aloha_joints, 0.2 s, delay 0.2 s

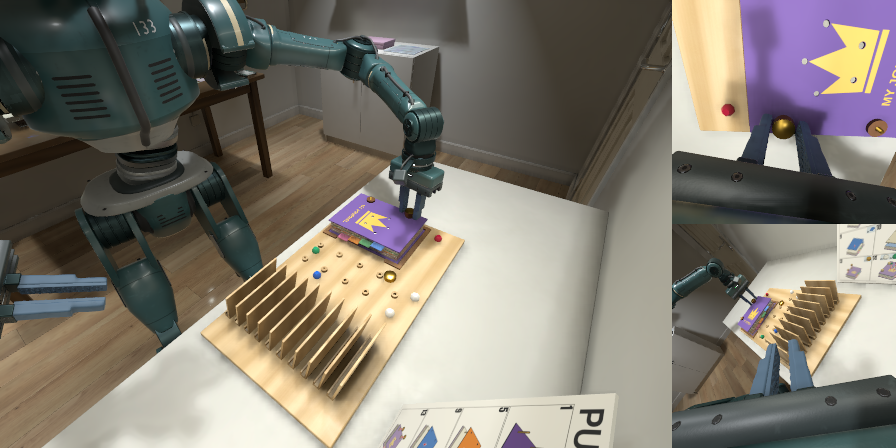R joints 72 78 -86 120 -41 33 -42, 415 -164 236, 26 87 -42, 80 -43 -41, 12. L joints 56 70 -70 93 78 -78 -67, 435 420 67, 0 0 -100, -100 0 0, 30. Torso joints 387. Base. Camera 777 -105 522, -59 50 -63, 66 75 -2
[0.973, 1.221, -1.218, 1.625, 1.361, -1.367, -1.176, 0.27, 1.255, 1.364, -1.497, 2.087, -0.710, 0.583, -0.739, 0.11, 0.387, 0.000, 0.000, 0.000]

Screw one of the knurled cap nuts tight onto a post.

[0.963, 1.219, -1.202, 1.626, 1.357, -1.374, -0.353, 0.27, 1.255, 1.364, -1.497, 2.087, -0.710, 0.583, -0.739, 0.11, 0.387, 0.000, 0.000, 0.000]
